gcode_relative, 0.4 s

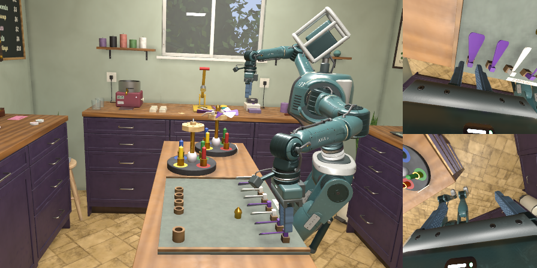R 383 -291 1139, 0 0 -100, 0 -100 0, 110. L 152 759 939, -10 -2 -99, 31 -95 -1, 27. Base. Camera 189 1582 1368, 23 -94 -24, -97 -24 4

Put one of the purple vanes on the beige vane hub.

T2 G91 G1 X1.2 Y0.1 Z-17.9 A0.0 B0.0 C-0.3 S27.1
